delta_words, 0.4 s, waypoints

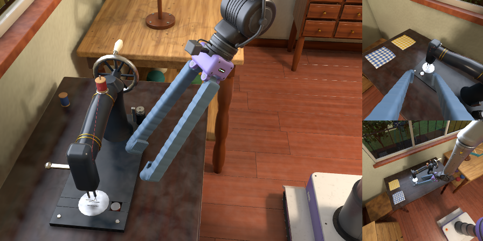R -92 662 578, -55 79 -28, -45 0 89, 70. Camera 815, 0 68 73, 100 0 0

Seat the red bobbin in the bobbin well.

done
